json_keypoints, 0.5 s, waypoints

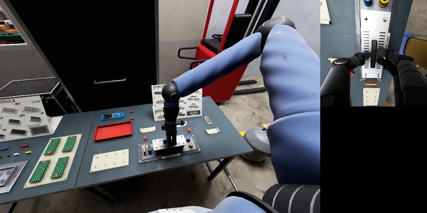R 519 -158 108, -4 0 -100, -100 1 4, 19, tips 0 -22 176, 15 20 179, -15 20 178. Base. Head -12 43. Camera 138 -22 777, 71 -14 -68, -20 -98 0
{"arm": {"points": [523.6, -157.5, 227.9, 538.6, -158.1, 107.2, 499.4, -157.7, 108.7], "thumb": [0.0, -21.7, 176.4], "index": [15.2, 19.9, 178.5], "middle": [-15.2, 19.9, 178.2]}, "base": [0.0, 0.0, 0.000], "head": [-0.202, 0.749]}

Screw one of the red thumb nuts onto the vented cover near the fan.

{"arm": {"points": [529.3, -147.2, 262.1, 548.7, -145.8, 141.4, 502.2, -150.1, 142.9], "thumb": [0.0, -25.8, 176.4], "index": [15.2, 23.9, 178.5], "middle": [-15.2, 23.9, 178.2]}, "head": [-0.204, 0.750]}
